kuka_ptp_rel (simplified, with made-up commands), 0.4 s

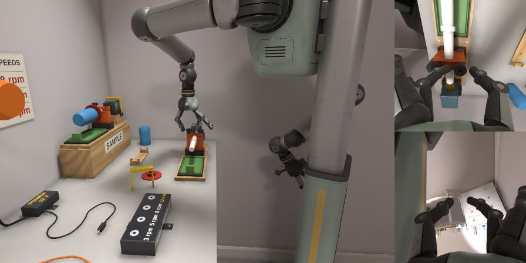R joints -42 15 -28 100 34 -94 86, -41 -223 717, -61 -17 -78, 10 -99 14, 25, tips 0 -22 145, 23 102 129, 0 21 146, -23 101 131. L joints 87 8 -108 94 -72 -4 24, 456 -10 963, -1 0 -100, 88 47 -1, 35, tips 0 27 145, 23 -102 129, 0 -26 147, -23 -100 131. Torso joints 874. Base. Camera -167 845 1241, 54 -80 -27, -83 -56 -1

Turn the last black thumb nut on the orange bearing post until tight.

R: PTP_REL {A1 -0.04, A2 0.16, A3 -0.15, A4 0.25, A5 0.12, A6 -0.17, A7 0.06}
R: GRIP(24.9)
L: PTP_REL {A1 0.31, A2 -0.03, A3 -0.19, A4 0.18, A5 0.32, A6 0.14, A7 50.65}
L: GRIP(35.1)
SET_torso({t1 -1.1})
